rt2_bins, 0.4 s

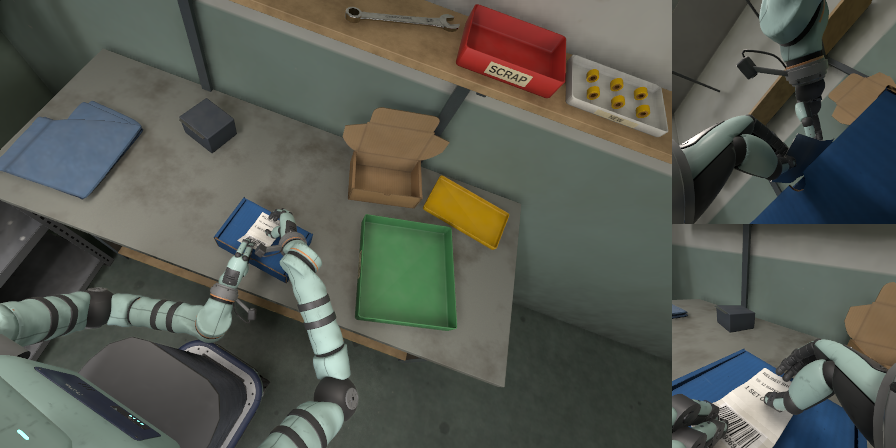R 560 10 941, -4 60 -80, 96 25 14, 26, tips 13 20 105, 18 58 105, 4 59 105. L 483 16 942, 88 21 -42, -41 -9 -91, 0, tips 12 -37 103, 14 -45 104, 4 -45 104. Base. Camera 277 -215 1757, 42 9 -90, 49 -86 15

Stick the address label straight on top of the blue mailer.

0 127 129 118 128 128 128 175 128 128 128 128 128 128 128 128 128 127 128 128 128 128 128 255 128 128 128 128 128 128 128 128 128 128 128 128
